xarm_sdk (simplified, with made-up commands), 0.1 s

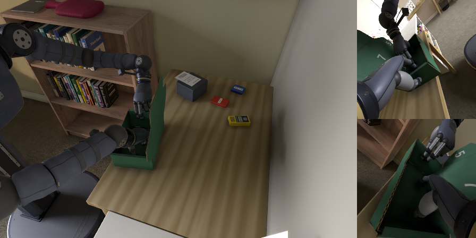R 513 153 797, 13 0 -99, 2 100 1, 70, tips 12 6 124, 22 96 125, 6 86 125, -10 42 60, -21 40 54. L 468 306 832, 15 -18 -97, -15 97 -20, 12, tips 16 -40 123, 23 -67 124, 6 -67 123, -10 -43 56, -22 -42 51. Base. Camera 802 -321 1505, -19 68 -71, 97 26 -1
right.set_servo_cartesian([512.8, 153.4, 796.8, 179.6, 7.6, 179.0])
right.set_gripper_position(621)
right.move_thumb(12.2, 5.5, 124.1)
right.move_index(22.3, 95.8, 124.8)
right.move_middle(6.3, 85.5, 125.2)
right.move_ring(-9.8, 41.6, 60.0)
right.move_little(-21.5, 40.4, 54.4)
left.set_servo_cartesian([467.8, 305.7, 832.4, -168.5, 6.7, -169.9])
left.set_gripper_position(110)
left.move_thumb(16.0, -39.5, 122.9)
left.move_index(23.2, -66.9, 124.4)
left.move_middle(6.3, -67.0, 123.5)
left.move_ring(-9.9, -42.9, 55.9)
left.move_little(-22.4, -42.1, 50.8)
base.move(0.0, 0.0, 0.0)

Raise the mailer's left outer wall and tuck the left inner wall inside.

right.set_servo_cartesian([512.9, 148.6, 776.5, 179.9, 7.0, 179.4])
right.set_gripper_position(490)
right.move_thumb(15.2, 10.4, 124.9)
right.move_index(23.2, 89.4, 125.8)
right.move_middle(6.4, 85.6, 125.2)
right.move_ring(-9.9, 41.7, 59.7)
right.move_little(-21.0, 40.3, 55.0)
left.set_servo_cartesian([470.3, 308.4, 818.1, -171.5, 6.4, -170.2])
left.set_gripper_position(1)
left.move_thumb(17.0, -51.5, 117.9)
left.move_index(23.2, -61.9, 123.4)
left.move_middle(6.3, -61.9, 122.5)
left.move_ring(-10.0, -42.9, 55.8)
left.move_little(-22.0, -42.2, 50.7)
base.move(-0.1, 0.0, 0.0)
